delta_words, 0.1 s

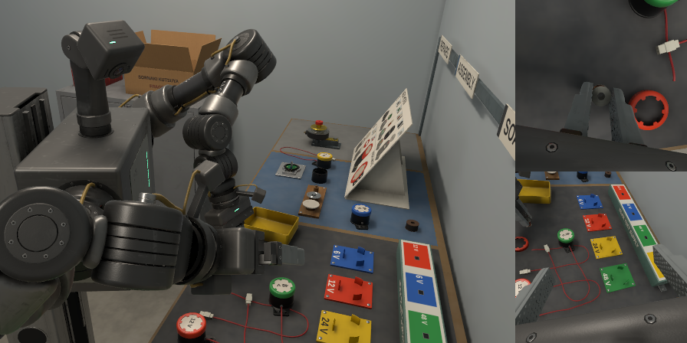R 12 345 455, 53 54 65, 85 -37 -38, 110. L -14 587 794, 29 94 -19, -55 0 -83, 20. Base. Camera 633, 2 43 90, 100 -4 0

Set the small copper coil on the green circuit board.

R away 1 tipaway 0 L right 8 up 40 away 22 ccw 3 close 3 B500500500
